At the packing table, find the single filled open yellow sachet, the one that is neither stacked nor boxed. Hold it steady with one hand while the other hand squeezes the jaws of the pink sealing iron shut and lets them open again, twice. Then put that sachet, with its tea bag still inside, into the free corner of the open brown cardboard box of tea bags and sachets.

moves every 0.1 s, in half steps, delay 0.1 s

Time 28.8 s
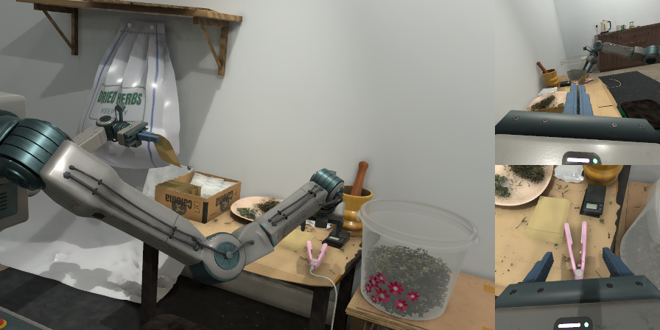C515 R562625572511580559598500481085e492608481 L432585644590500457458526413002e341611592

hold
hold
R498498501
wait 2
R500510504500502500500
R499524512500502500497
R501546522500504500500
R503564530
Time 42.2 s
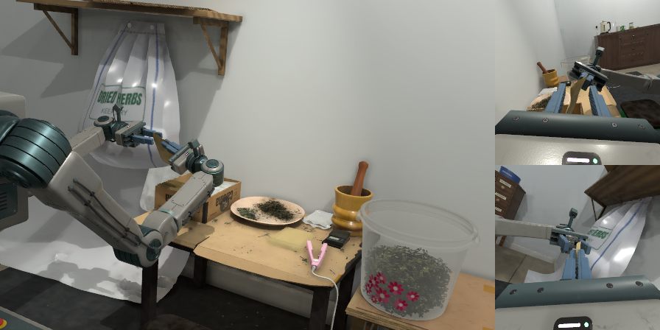C515 R437586638422476558560445558002e441628530 L430585645590500457458525413040e340612593

R537494489494506501500 L417500520
R546494493485514501500 L409500522
R554494503475522504500 L413500520
R555496513464530506500 L427500517
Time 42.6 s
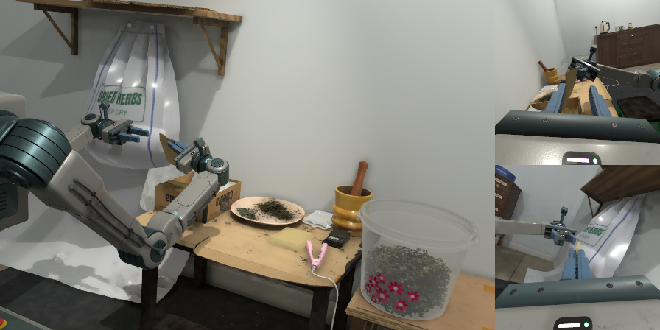C515 R443585637425479563563449558002e444628528 L417585648590500457458525413040e332615595

R555498525456538508500 L446500513
R552500533449544507500 L465500507
R550502537446548509500 L481500503
R552500538443550508500
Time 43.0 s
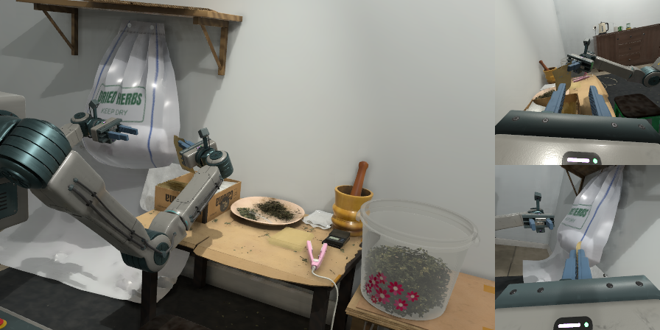C515 R452585641440495580576466555002e447628526 L408585650590500457458525413040e325616596

R550502539443550508500
R551504536443550508500
R549510532444550510500
R550514530444550510500
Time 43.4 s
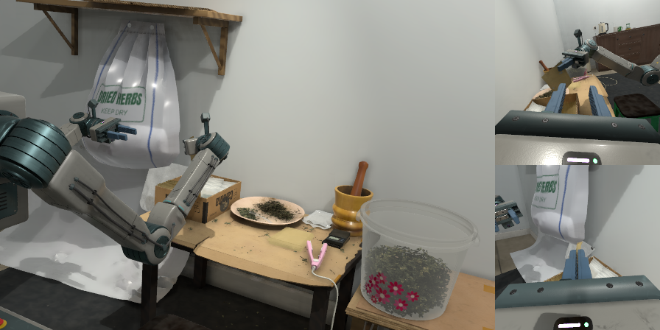C515 R460585648463520591590485540002e446625530 L407584650590500457458525413040e325616597

R549522528443550508500
R548526526441550509500
R546530523441550509500
R545532521441550509500
